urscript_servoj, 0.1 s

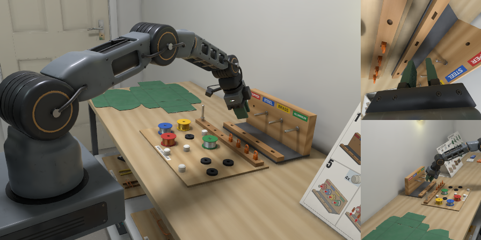R joints -15 69 46 -17 42 81, 750 143 914, 45 -8 -89, 76 56 33, 24. Torso joints 541. Base. Camera -59 -633 1314, 53 76 -37, 82 -57 2
servoj([-0.2552, 1.1965, 0.7995, -0.2920, 0.7306, 1.4201])
rq_move(190)
set_torso([0.541])
set_base([0.000, 0.000, 0.0000])

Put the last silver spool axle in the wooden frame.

servoj([-0.2622, 1.2099, 0.7503, -0.1799, 0.7833, 1.4918])
